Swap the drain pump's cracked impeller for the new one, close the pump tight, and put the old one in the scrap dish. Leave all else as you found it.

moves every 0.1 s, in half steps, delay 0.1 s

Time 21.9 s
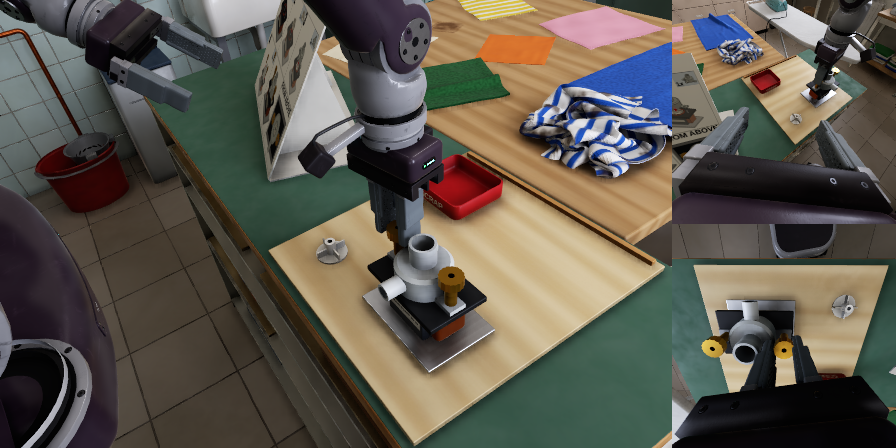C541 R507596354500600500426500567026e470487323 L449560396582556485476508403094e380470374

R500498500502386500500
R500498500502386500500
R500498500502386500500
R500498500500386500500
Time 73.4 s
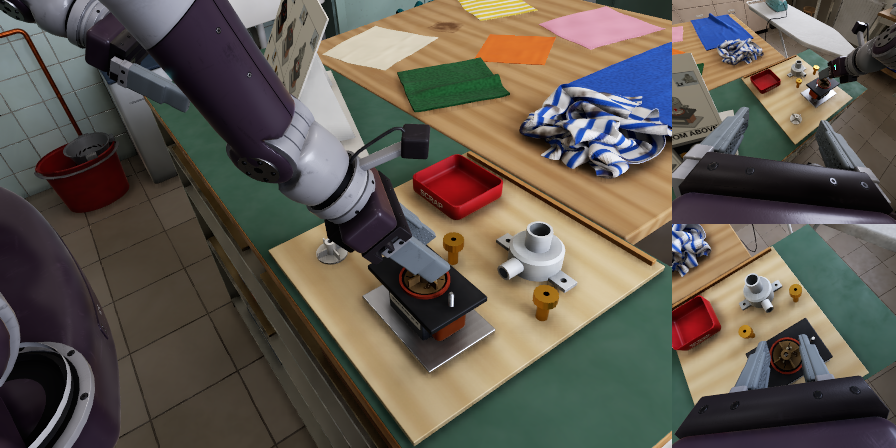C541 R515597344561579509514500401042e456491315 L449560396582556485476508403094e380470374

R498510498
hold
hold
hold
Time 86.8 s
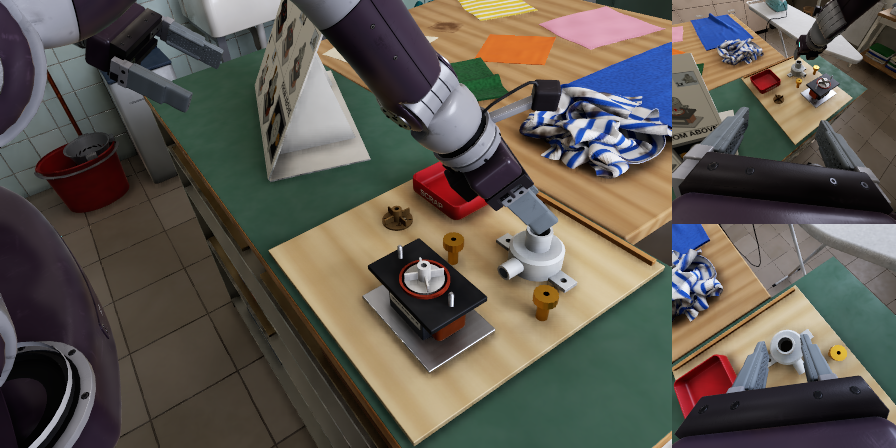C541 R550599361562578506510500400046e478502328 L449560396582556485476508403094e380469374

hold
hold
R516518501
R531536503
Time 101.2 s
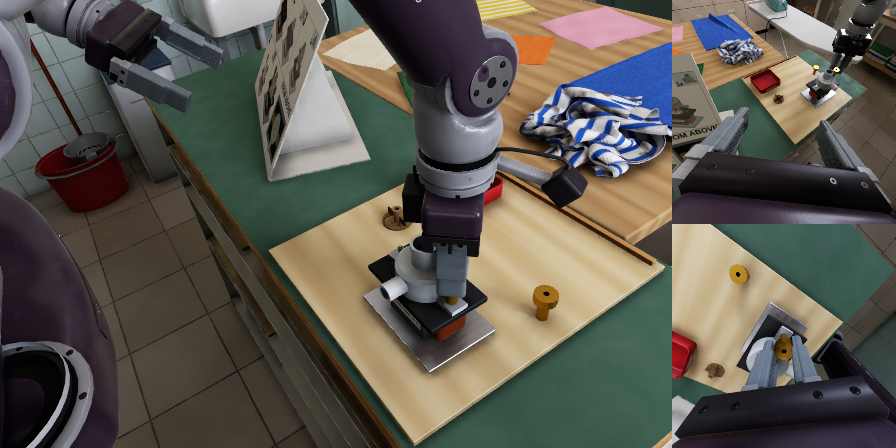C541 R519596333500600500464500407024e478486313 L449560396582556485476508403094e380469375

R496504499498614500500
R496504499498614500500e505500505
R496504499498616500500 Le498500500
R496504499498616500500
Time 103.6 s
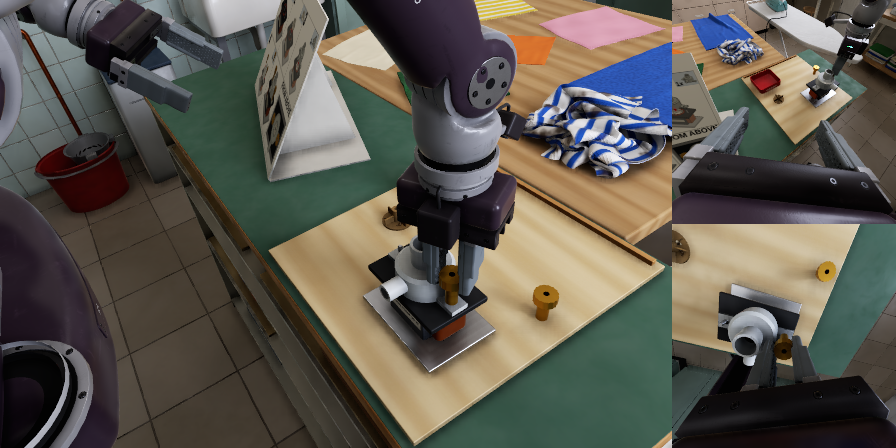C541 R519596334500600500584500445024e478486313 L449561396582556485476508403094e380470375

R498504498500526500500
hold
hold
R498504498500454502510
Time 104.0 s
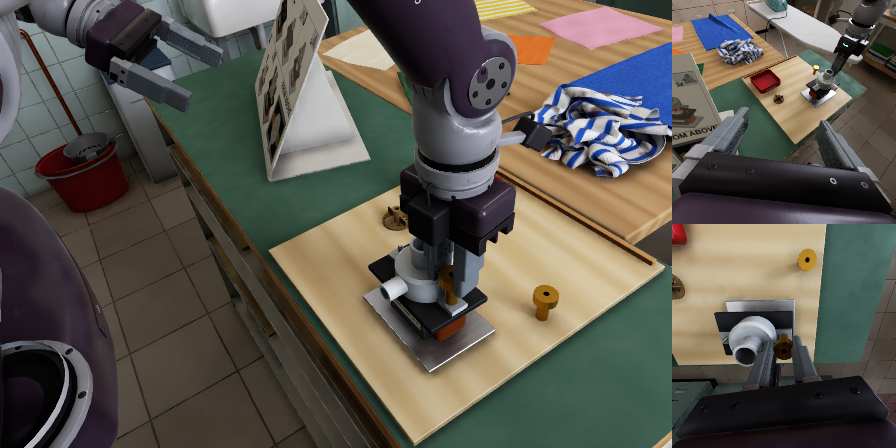C541 R519596333500600500564500423024e478486313 L449560396582556485476508403094e380469375

R498504498500408502508
R498502498500388500500
R498498498502386500500
R498498498502386500500
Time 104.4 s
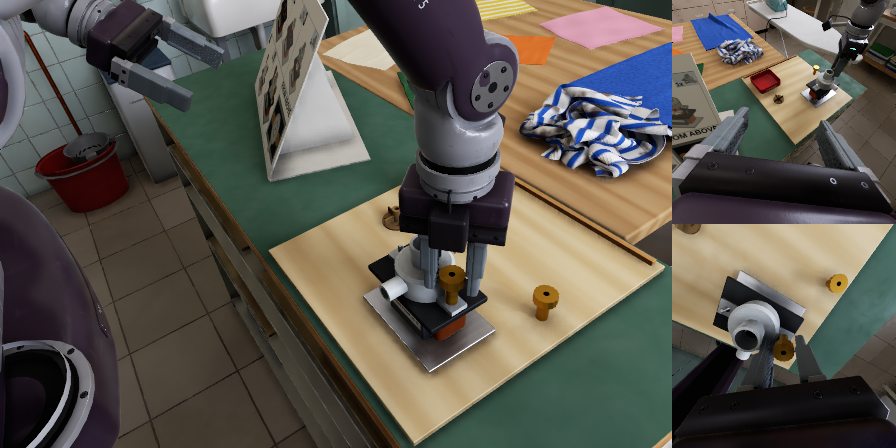C541 R519597333500600500597500476032e479486313 L449560396581556485476508403094e380470374

R498498498502386500500
R498498498500386500500
R498498500500386500500
R500498500502386500500
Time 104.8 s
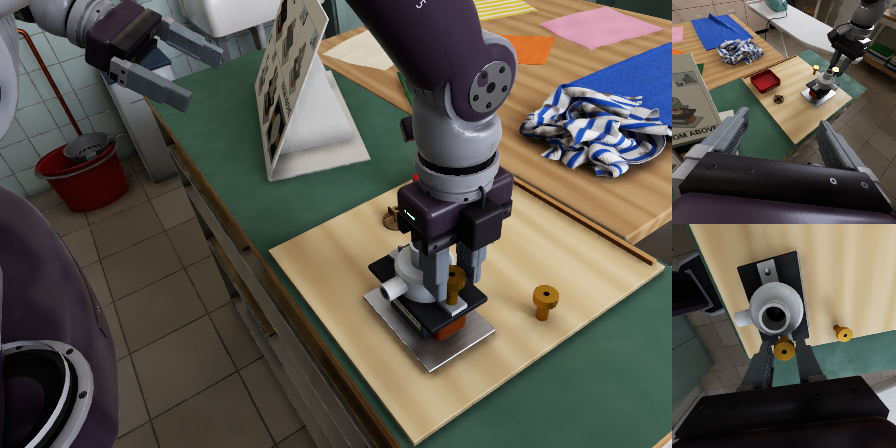C541 R519597333500600500588500547032e478486313 L449560396582556485476508403094e380469374

R500498498502386500500
R498496498500386500500
R498496498500386500500
R498498500500386500500
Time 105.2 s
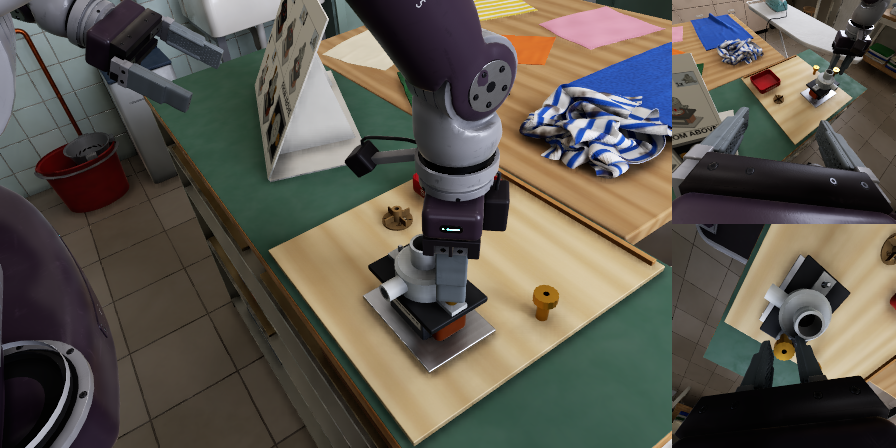C541 R519597333500600500514500599032e478486313 L449560396582556485476508403094e380469374

R498498500500386500500
R498498498500386500500
R498498498502386502500
R498498498502386502500
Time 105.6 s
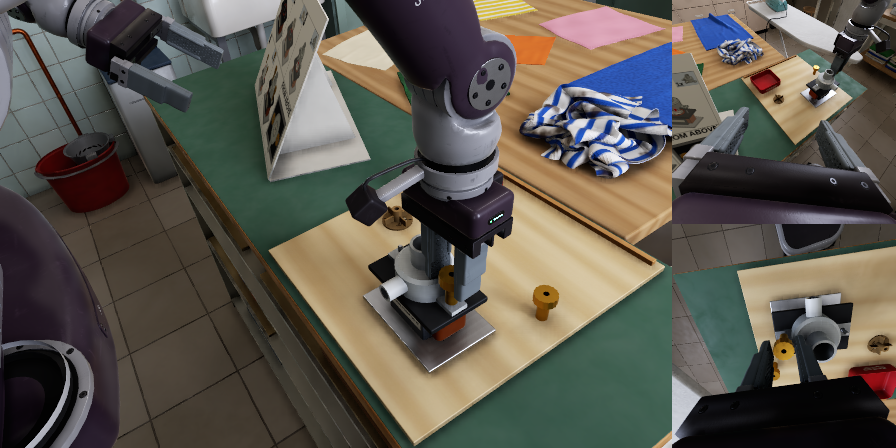C541 R519597333500600500444500583032e478486313 L449560396582556485476508403094e380469374

R498498498500386500500
R498498498500386498500
R498498500500386500500
R498498498500386500500
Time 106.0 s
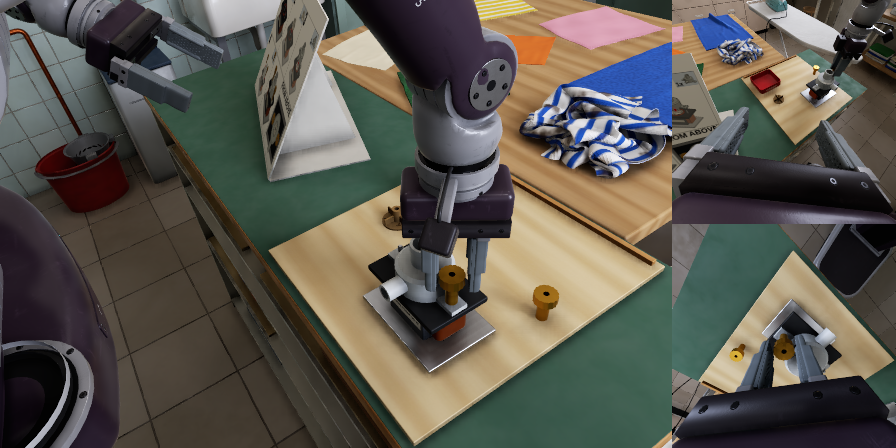C541 R519596333500600500400500503032e478486313 L449560396582556485476508403094e380469374

R500498498502386500500
R500498498502386500500
R498498498502386500500
R498498500500386500500
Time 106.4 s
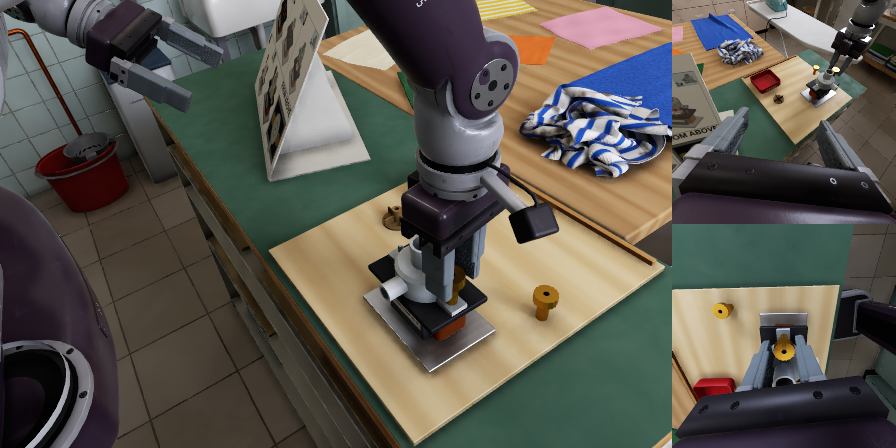C541 R519596333500600500431500428032e478486313 L449560396582556485476508403094e380469374

R498498500500388500500
R498498500502388500500
R498498498502394500500
R500498498502432500500
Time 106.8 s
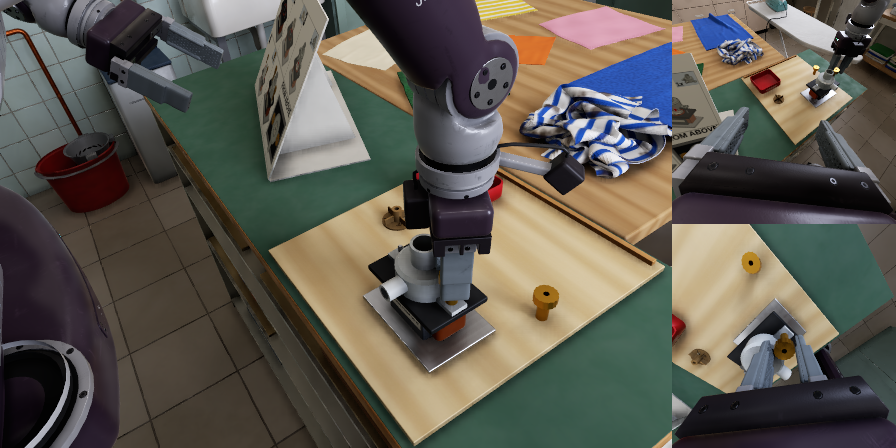C541 R519596333499600500506500400032e478486313 L449560396582556485476508403094e380469374

R500498498500474500500
R498498498
hold
hold
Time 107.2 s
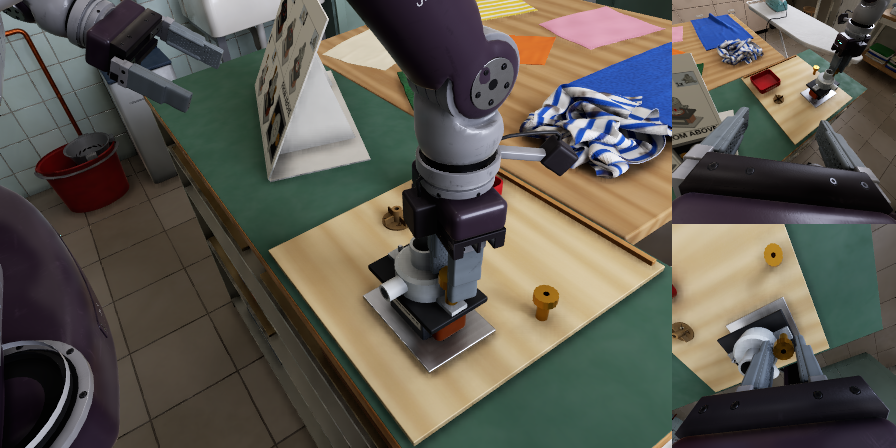C541 R519596333499600500526500404032e478486313 L449560396582556485476508403094e380469374

hold
R498498500500500500468
hold
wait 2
R500498498500526500500
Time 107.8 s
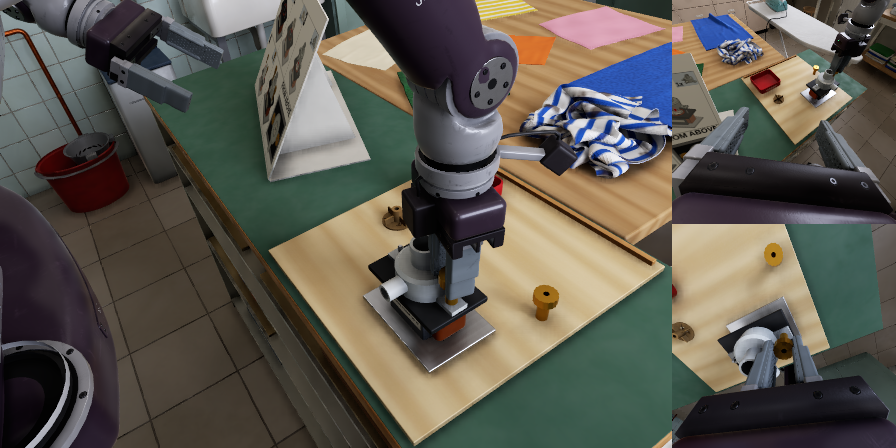C541 R519596333499600500526500404026e478486313 L449560396582556485476508403094e380469374

R500498498500570498500
R500498498500602498500
R500498498500612500500
R500498498500614500500
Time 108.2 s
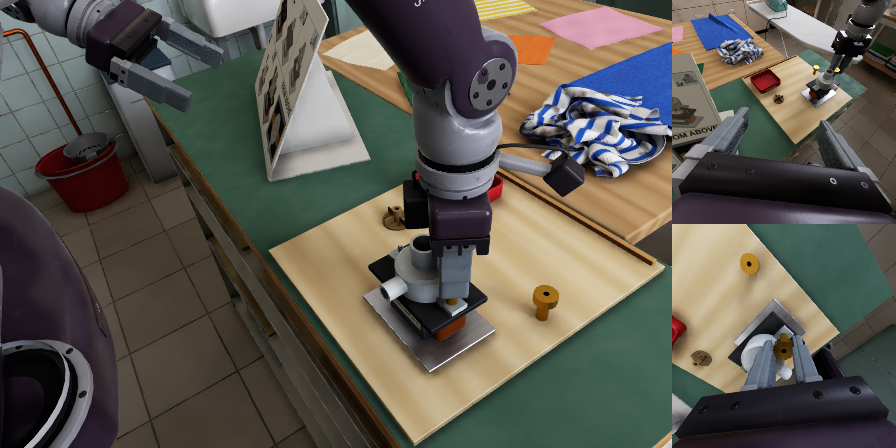C541 R519596333500600500483500401026e478486313 L449560396582556485476508403094e380469375

R500498498498614500500
R500498498498614500500
R498498498498614500500
R498498498498614500500
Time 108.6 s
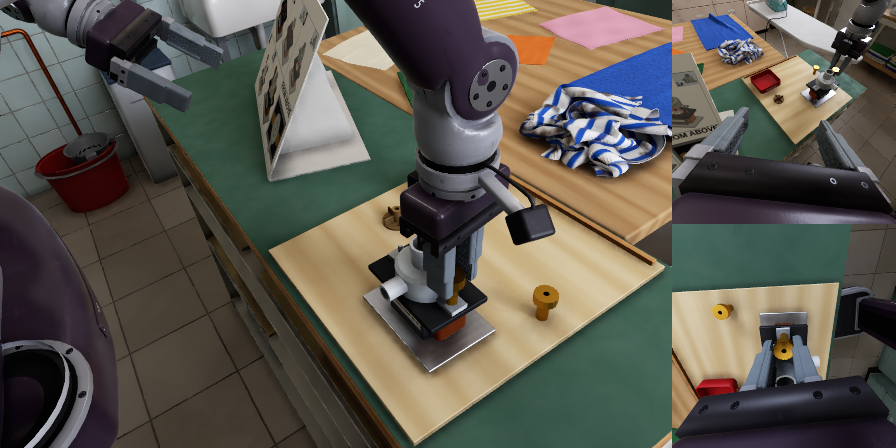C541 R519596333500600501422500438026e478486312 L449560396582556485476508403094e380469375

R498498498498614500500e505496505 Le500500498
R498498498498614500500
R498498498498614502500
R498498498498614502500
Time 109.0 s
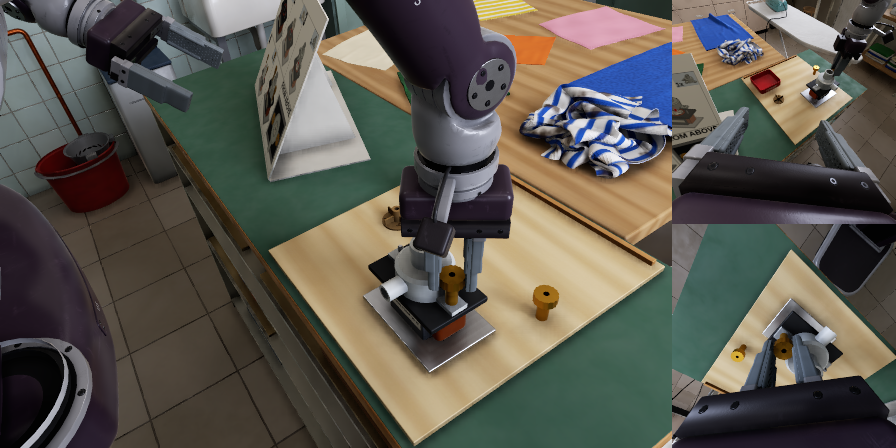C541 R519596333500600500404500527026e478486313 L449560396582556485476508403094e380470374

R498498498500614500500
R498498498500614500500
R498498498500614500500
R498498498500614500500
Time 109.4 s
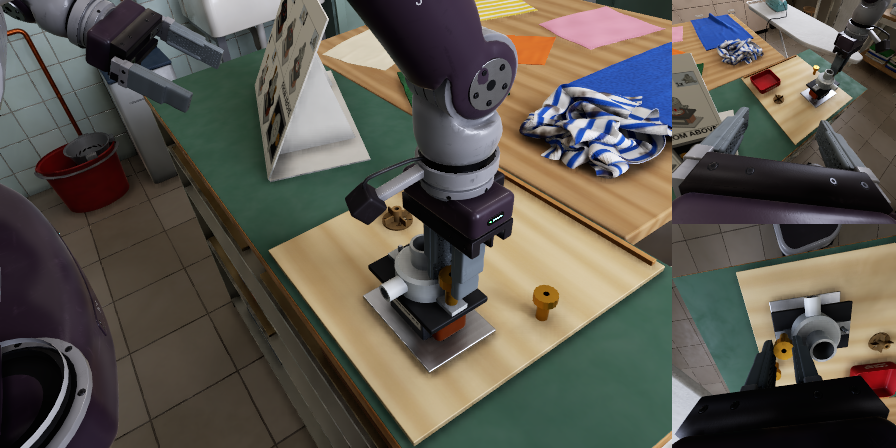C541 R519596333500600500446500584026e478486313 L449560396582556485476508403094e380470374

R498498498498614500500
R498498498498614500500
R498498498498614500500
R498498498498614500500
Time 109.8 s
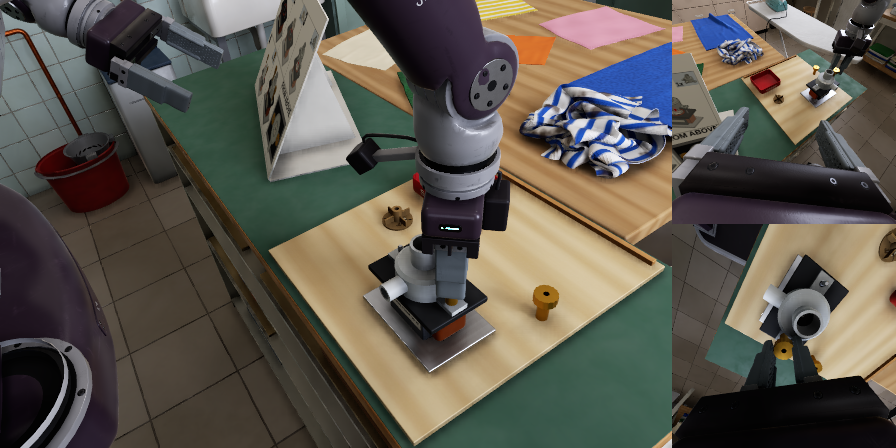C541 R519596333500600500527500596026e478486313 L449560396582556485476508403094e380470374

R498498498498614500500
R498498498498614500500
R498498498498614500500
R498498498498614500500
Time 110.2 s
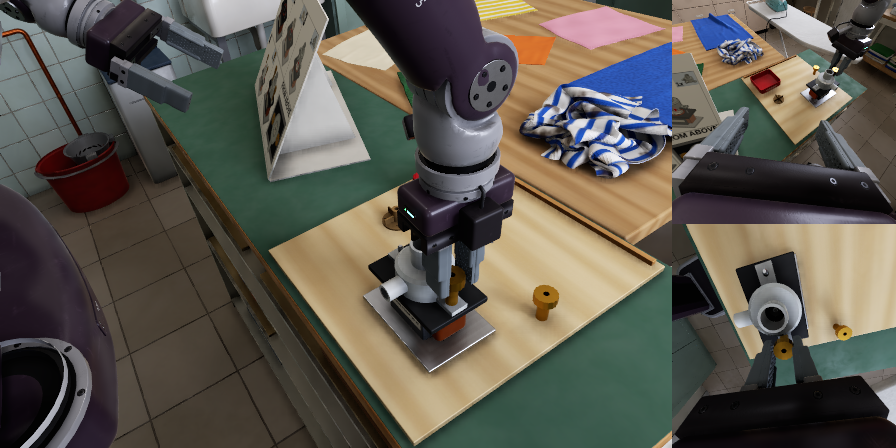C541 R519597333500600500589500545026e478486313 L449560396582556485476508403094e380470374

R498500498498614500500
R498500498498614500500
R498500500500614500500
R498500500500588500500
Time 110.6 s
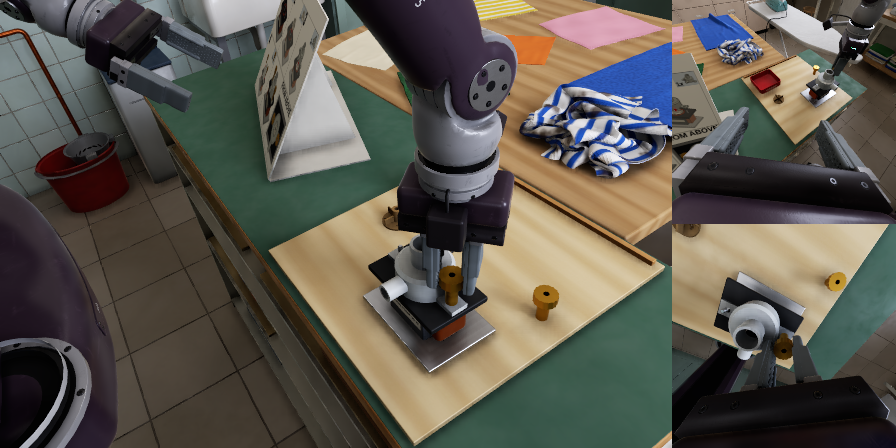C541 R519597333500600500589500454026e478486313 L449560396582556485476508403094e380470374

R498500498500544500500
hold
hold
hold
